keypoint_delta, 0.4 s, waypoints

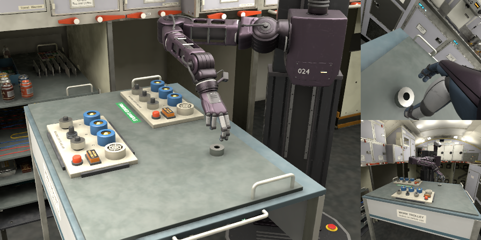R 110 556 1163, 0 100 0, 38 0 -92, 62, tips 13 2 105, 20 77 105, 6 77 105, -8 34 56, -18 33 50. Base. Camera 1438, 0 41 91, 100 0 0

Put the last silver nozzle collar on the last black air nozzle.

R500523500504500490496500509t500505500i500496500m500497499r500500499l501500500 B500500500
